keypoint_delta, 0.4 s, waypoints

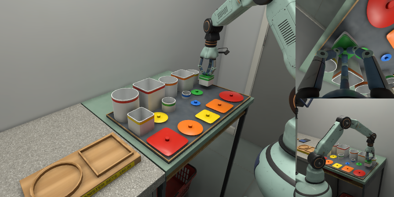R 327 382 997, 1 100 2, -57 2 -82, 11, tips 0 -12 146, 12 7 146, -12 7 146. Base. Camera 1393, -1 48 88, 100 3 0

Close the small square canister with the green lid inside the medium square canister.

R431478430495500491507500509t500510496i490493495m512493493 B500500500
